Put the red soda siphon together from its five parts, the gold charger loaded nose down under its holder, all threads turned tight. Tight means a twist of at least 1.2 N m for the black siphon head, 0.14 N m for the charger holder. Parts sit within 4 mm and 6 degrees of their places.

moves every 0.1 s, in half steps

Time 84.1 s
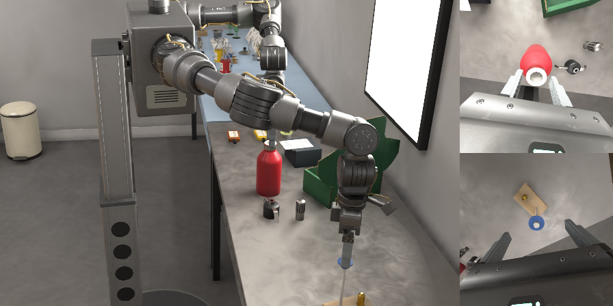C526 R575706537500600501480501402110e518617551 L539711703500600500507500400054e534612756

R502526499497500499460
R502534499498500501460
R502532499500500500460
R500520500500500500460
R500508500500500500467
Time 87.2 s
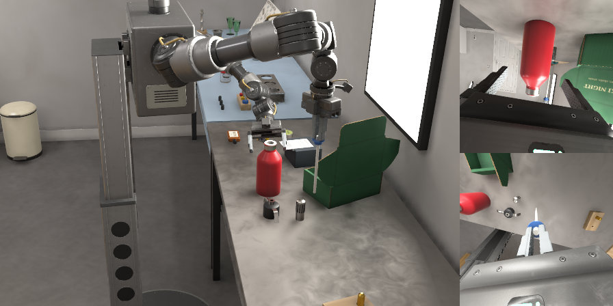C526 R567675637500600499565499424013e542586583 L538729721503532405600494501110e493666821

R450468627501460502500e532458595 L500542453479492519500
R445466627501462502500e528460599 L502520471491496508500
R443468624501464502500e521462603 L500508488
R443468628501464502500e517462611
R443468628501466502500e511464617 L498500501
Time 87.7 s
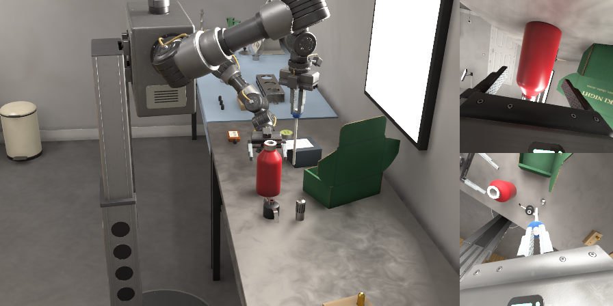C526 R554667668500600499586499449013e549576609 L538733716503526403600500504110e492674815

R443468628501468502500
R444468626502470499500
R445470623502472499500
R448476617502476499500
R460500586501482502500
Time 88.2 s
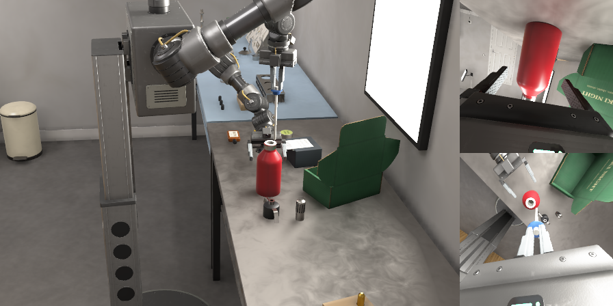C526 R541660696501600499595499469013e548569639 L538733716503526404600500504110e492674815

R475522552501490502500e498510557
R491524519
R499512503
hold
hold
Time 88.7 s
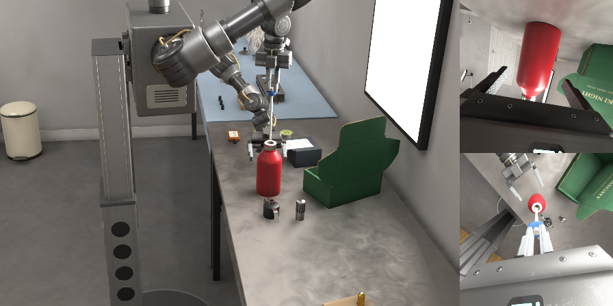C526 R538663703500600500596500473013e547571646 L538733716503526404600500504110e492674815

hold
hold
R502518499
R505540497
R503570498
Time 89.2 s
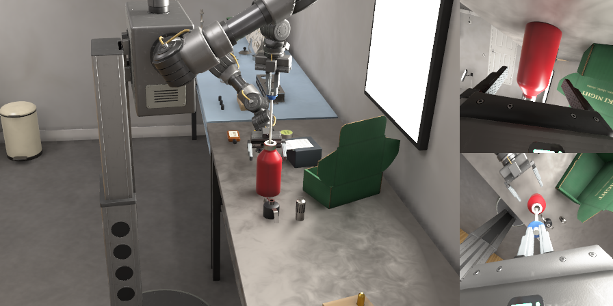C526 R538668703500600499596500473013e549573647 L538733716503526404600500504110e492674815

R502588499
R500602500
R500604500
R500604500e521574525
R500600500
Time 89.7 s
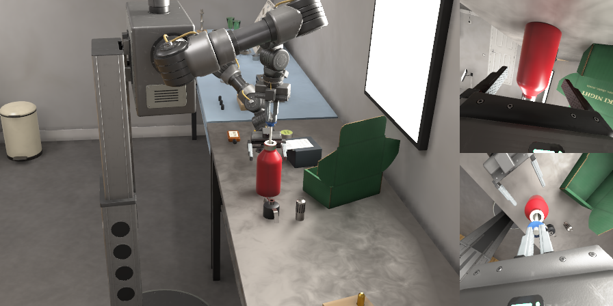C526 R538694703500600499596500473013e555591653 L538733716503526404600500504110e492674815

R499594498502500499500
R497584499
R500560500
R500538500
R500516500
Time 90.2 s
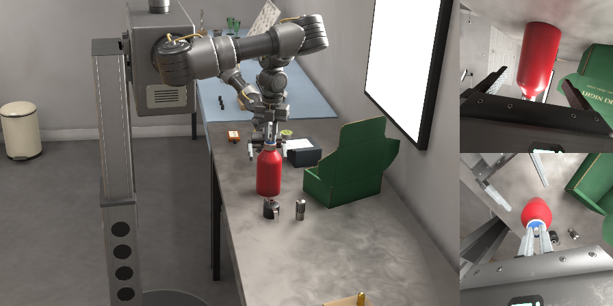C526 R538710703500600500596500473013e558605656 L538733716503526404600500504110e492674815

hold
hold
R499500498500500500514
hold
hold
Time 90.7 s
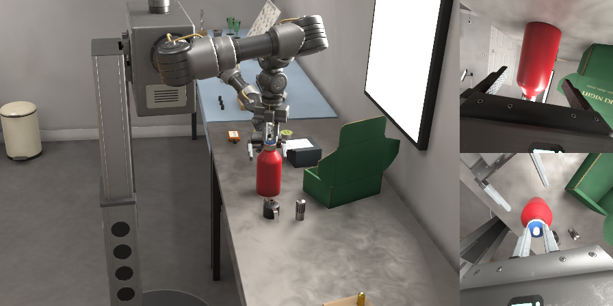C526 R538710703500600500596500473027e558606656 L538733716503526404600500504110e492674815

R500500500
R500488500500500500540 L498502489
R500470500500500500540 L499508470
R502456480500492500540 L499514447
R502454443500476500527 L499518431
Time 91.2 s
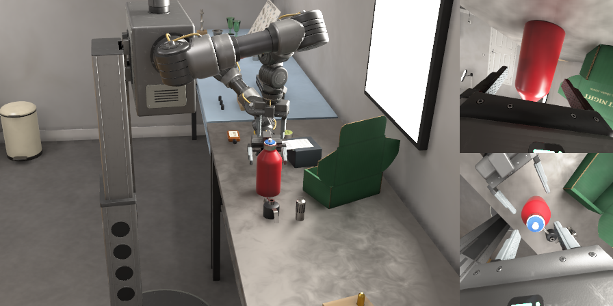C526 R539704701500600500597500477076e558602655 L538735710503526403600500503110e494676812

R501472407500462500500e507462422 L500518428
R500500386500452500500 L501516434
R500536386500444500500 L503510454
R499566401498440501500 L501506478
R501590418498438501500
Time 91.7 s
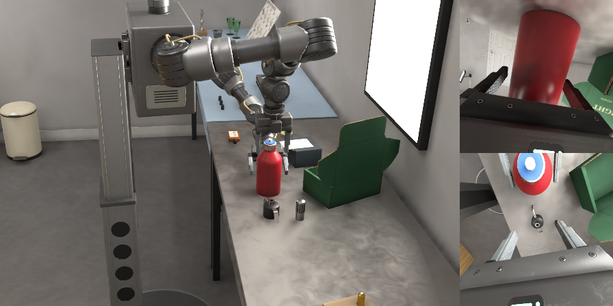C526 R539710675500600500598500521082e561602634 L538738698503526404600500503110e497681802

R502604436498440501500e512608437
R501612446500444500500e506618439 L499500503500500500461
R499610452500450500500e495622440
R498600462500460500500e490604452
R501574478500476500500
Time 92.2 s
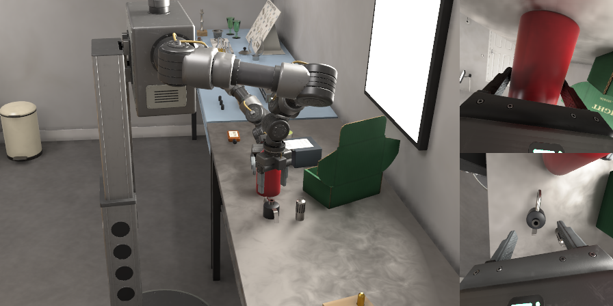C526 R539736663499600500581501559082e561630619 L538738698503526404600500504087e497681803

R500546493
R500520500501496497500
hold
R498498501500500500500
hold
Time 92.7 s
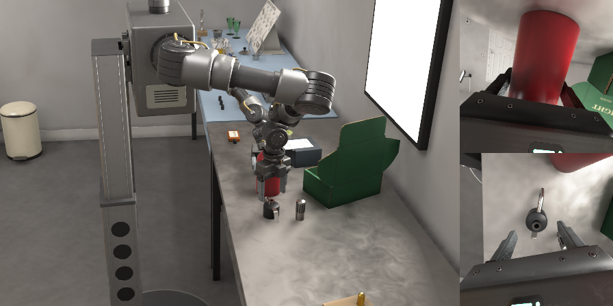C526 R539740663500600500579500561082e561635618 L538738698503526404600500504087e497681802

hold
R500516500500500500493
R501536502500500500487
R498556501e486560492
R499562503e481570488
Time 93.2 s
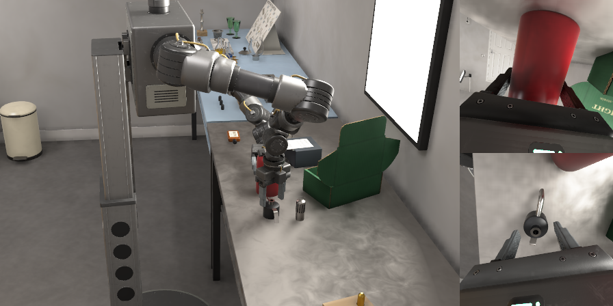C526 R539748663500600500579501561069e559640618 L538738698503526404600500504087e497681802

R497560499e483558491
R500548500
R501526502
R500510500
hold
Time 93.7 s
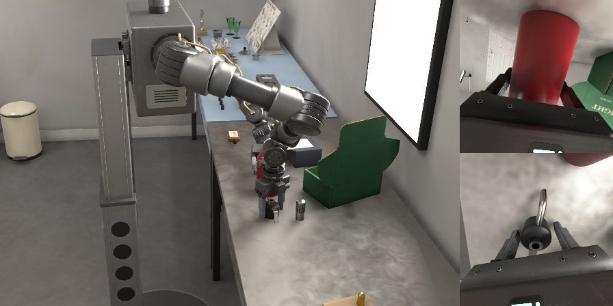C526 R539756663500600500579500561069e557649617 L538738698503526404600500504087e497681802

R500500500500500500469
hold
hold
hold
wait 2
R498476501500496500500
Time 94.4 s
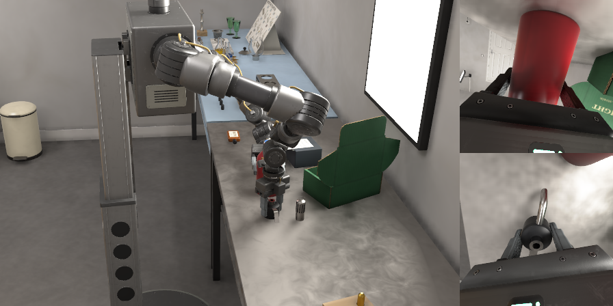C526 R539756663500600500579500561054e557649617 L538738698503526404600500504087e497681802

R498450501500490500500
R499414503500478500500
R500390504500464500500
R502372511500452500500
R500368516500442500500
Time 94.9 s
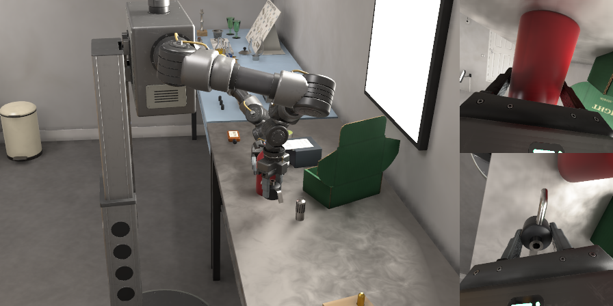C526 R539735664500600501563499578054e561633617 L538738698503526404600500504087e497681802

R499372526498438501500e513388530
R498372536498434501500e506384538
R500376547498434501500e498388548
R498386559500434500500e493398551
R499408584500436500500e491418575
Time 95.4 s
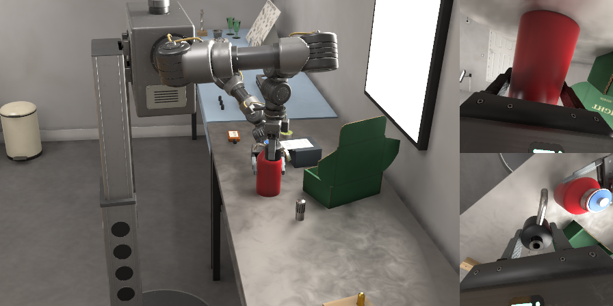C526 R539705673500600500513500599054e561606625 L538738698503526403600500503087e497682803

R498434608500438500500e490442597
R498462622500446500500e488470609
R499478621500454500500e484486607
R498500592500468500500e488502582
R499518554500482500500e494516550
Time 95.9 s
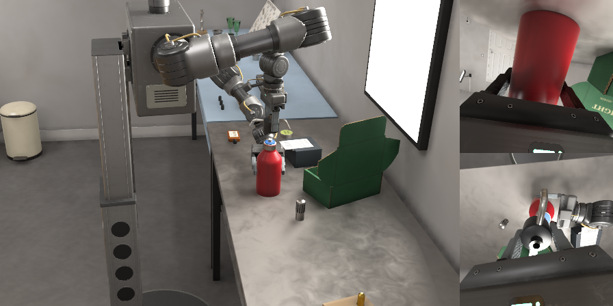C526 R538695700500600499470501595054e558598650 L538738698503526403600500504087e497682802

R499520519502492499500e499516522
R500510504e500504507
hold
hold
hold
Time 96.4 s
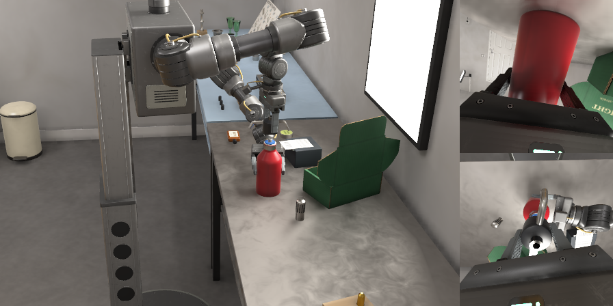C526 R538698703500600500466500594054e558600653 L538738698503526403600500504087e497681802

R500512500
R502528499
R500544500
R501550502
R498544501
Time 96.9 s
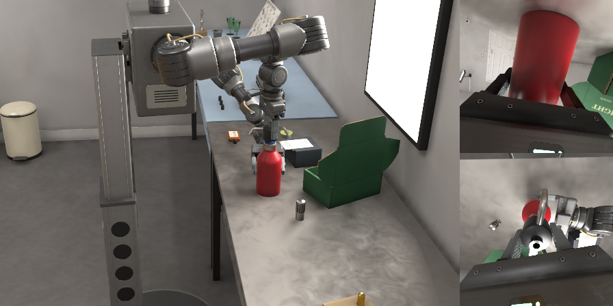C526 R538705703500600500466500594054e559606654 L538738698504526404600500504087e496681802

R500532500
R500516500
hold
R498500501
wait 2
R500502500
